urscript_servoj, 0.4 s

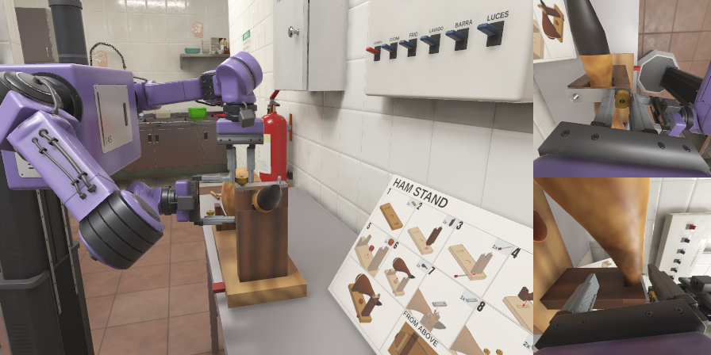R joints 52 33 69 131 -99 134 -52, 395 -56 207, 100 2 -1, 0 16 99, 87. L joints 96 -3 92 78 58 114 -47, 430 -125 281, -1 1 -100, -100 1 1, 28. Torso joints 821. Base. Camera 460 -861 469, 3 97 -25, 100 -3 -1
servoj([0.9122, 0.5776, 1.2040, 2.2813, -1.7281, 2.3410, -0.9016]) # right
rq_move(18) # right
servoj([1.6775, -0.0600, 1.6091, 1.3645, 1.0139, 1.9969, -0.8132]) # left
rq_move(180) # left
set_torso([0.821])
set_base([0.000, 0.000, 0.0000])

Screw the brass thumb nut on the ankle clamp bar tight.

servoj([0.9155, 0.5805, 1.2023, 2.2823, -1.7237, 2.3389, -0.8963]) # right
servoj([1.6974, -0.0632, 1.5885, 1.3616, 1.0430, 1.9636, -1.0202]) # left
rq_move(206) # left
set_base([0.000, 0.000, -0.0006])
